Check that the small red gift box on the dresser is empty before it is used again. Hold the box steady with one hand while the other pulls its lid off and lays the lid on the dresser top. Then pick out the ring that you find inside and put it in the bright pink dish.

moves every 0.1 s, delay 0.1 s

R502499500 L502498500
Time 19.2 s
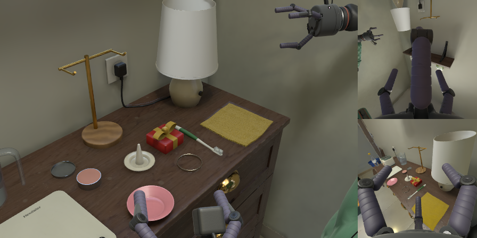C534 R570579488401507489487465593102e670503464 L502587331482507598409537481102e555510296

R499501498500499498500 L501499505500501501500
R495505495500498495500 L499501512499502502496
R488512488501495490500 L496505525498504504500
R480520481503493485500 L494508539497506506492
R475526476504491481500 L492511549497508508500
R472529474506491478500 L491512554496510510497
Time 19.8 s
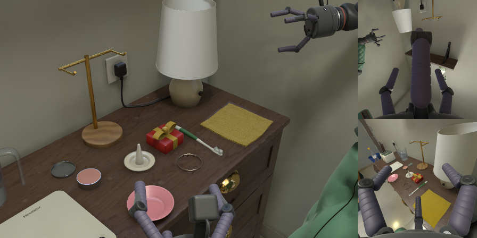C534 R566584484403518484478466591102e666502464 L501589339486508599407533484094e552511300

R471530474508492477500 L491513556496510510500
R471530474510492477500 L491514557495510510497
R471530475511493478500 L491514557495510510500
R471530476513494479500 L492515557495511511497
R471531477515496480500 L492515557496511511500
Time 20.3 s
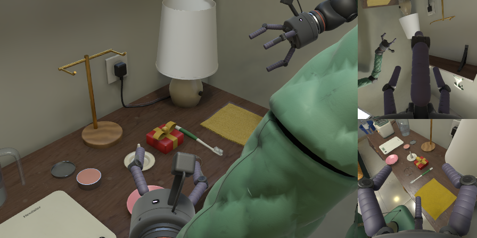C534 R554596474416549477458466584102e656500463 L496595361499513599402519496085e544514308

R471530477517497481500 L492515557496511511496
R472530478519498482500 L493516556495511511500
R472530478520499483500 L492516556495511512496
R472530480521500485500 L493517556495512512500
R472529481523500487500 L493517556495512512497
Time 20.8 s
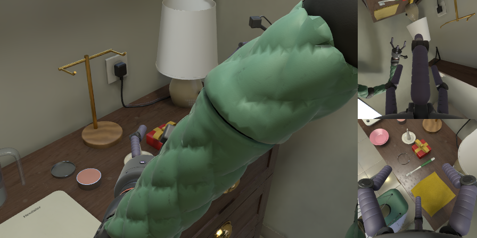C534 R542609465432572489445459573102e640501459 L492602384512520597401504511076e536519319

R473529482524501490500 L494518556495512513500
R473528483525502493500 L494519556494512513495
R474528484525503495500 L495520556494513513500
R474528485525503498500 L495520555494513513496
R474527486526504501500 L495521555494514514500
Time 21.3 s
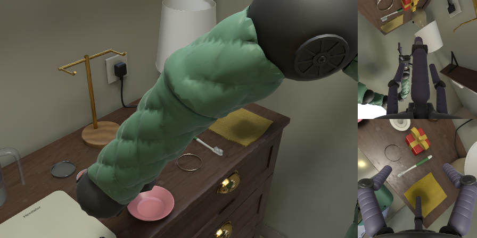C534 R529622458442580518440444557102e627512447 L489611408526531592406488531062e528526333

R474526487526504504500 L496522553494514514496
R475525488525504507500 L497522552494514514500
R475524489524504510500 L498522550494514514496
R476523490523504513500 L498522548494514515500
R477523491521503515500 L499523546494514515495
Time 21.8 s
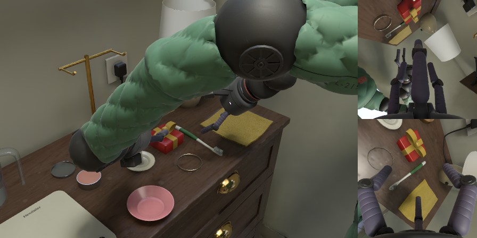C534 R520632454439567543447425540102e616530434 L487619426535543583416476548054e524534348

R479521492520503518500 L499523543494514514500
R481520493518503519500 L500523541494513514496
R483519494516503521500 L501523539494513514500
R484517495514503522500 L502523538494514515500
R487515496511502521500 L502520532495513513500
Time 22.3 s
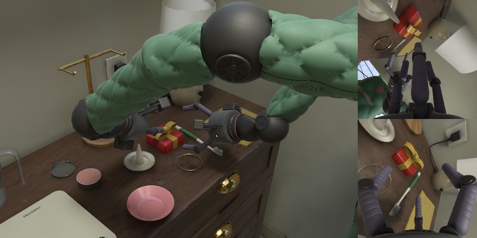C534 R511640451430538560468408520102e607552426 L487629443541556572432466565044e522543363

R491511497509502518500 L502516525496510510500
R495507499506501512500 L502510516497506507500
hold
R500500500501500503500
hold
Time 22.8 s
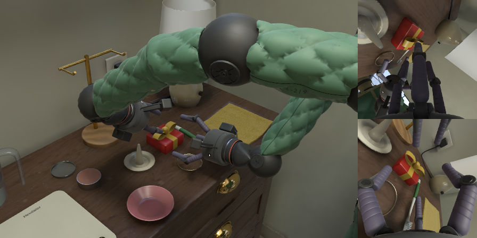C534 R507644450426518565486402511102e604564423 L487635451542564564444462574044e523548370

hold
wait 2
R502498500
R503497500 L503497500
L503496500
hold
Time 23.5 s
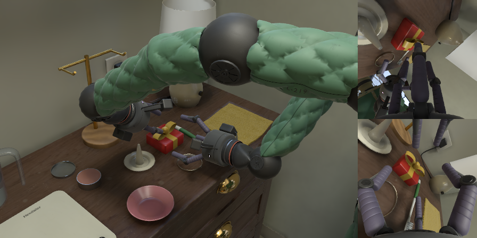C534 R507644450426518565487402511102e605564423 L487635451542564564444462574044e523547370

hold
hold
R497502504 L504504503500501500500
R492507508 L505511506
R487512513 L508518510
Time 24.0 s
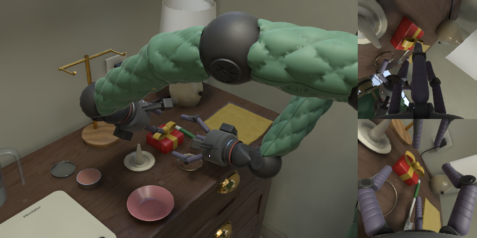C534 R507645451426518565487402511102e604565424 L488636452542564564445462574044e523548371

R484514515500501500500 L509522512
R485513515 L509520512
R487510513 L509517510
R490507511 L507512508
R493504508 L506508506
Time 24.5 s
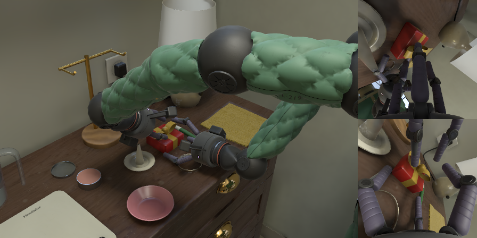C534 R500651456426518565487402511102e601572426 L490644456542564564445462574044e523554374

R496502505 L504504504
R498500502
hold
R501498500500500501495 L501499500500500500475
hold
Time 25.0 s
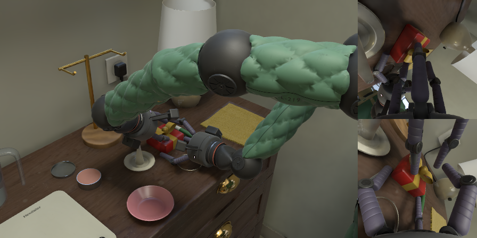C534 R499652457426518565487402512102e600573426 L491645457542564564445462574044e523555375

hold
R501498500500500500500
hold
hold
hold
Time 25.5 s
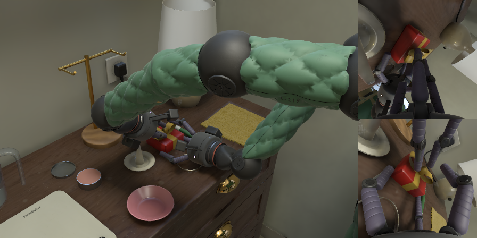C534 R499651457426517565487402512097e600574426 L491645457542564564445462574021e523555375

hold
R502499500 L502495500500500501497
L502492500
L502488500
L502487500
R501499501 L501489500
hold
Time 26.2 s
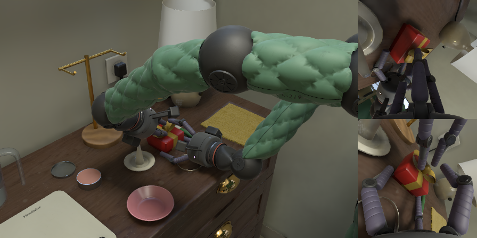C534 R499652457426517565487402511097e600574426 L491643457542565564445462574021e523552374

hold
R501498500500500500485
hold
hold
hold
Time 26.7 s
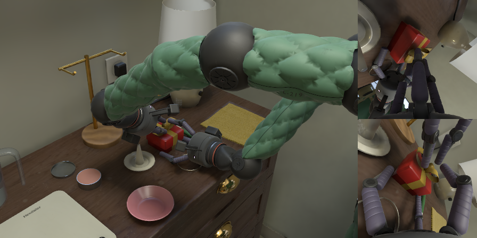C534 R499652458426517565487402512083e600574426 L491642457542565564445462574021e523552374

hold
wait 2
L502494499
L502489499
L502485500
L501484501
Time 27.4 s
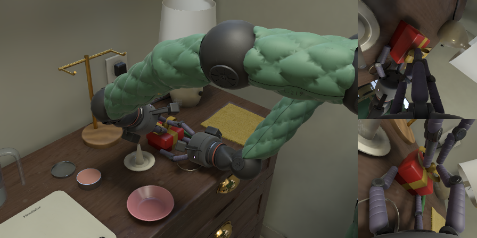C534 R499652457426517565487402511083e600574426 L491640457542565564445462574021e524550374

L496486505
L490489510
L482492518
L476493523
L480495519
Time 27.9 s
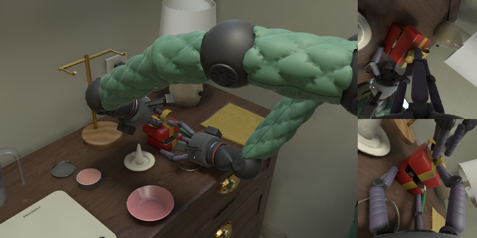C534 R499652457426518565487402512083e600574426 L486636462542565564445462575021e524555378

hold
L497497504501500500500
hold
hold
hold
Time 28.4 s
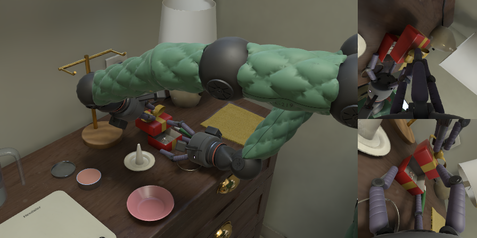C534 R499652457426518565487402512083e600574426 L483636464542564564445462575021e524560380

L499498506500497500500
L496498514500494500500
L491500527500490500500
L488503535500487500500
L489512533500487500500
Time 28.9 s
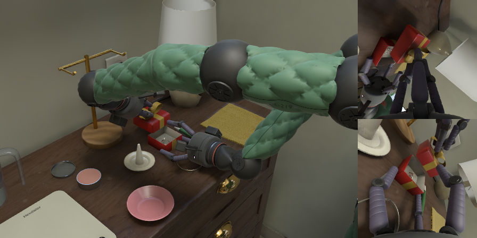C534 R499652457426518565487402512083e600574426 L480636471537564567439462570021e525564384

L492519524500490500500
L496523513
L499522506
L501517502
R502498500500500500512 L502511500500499501517
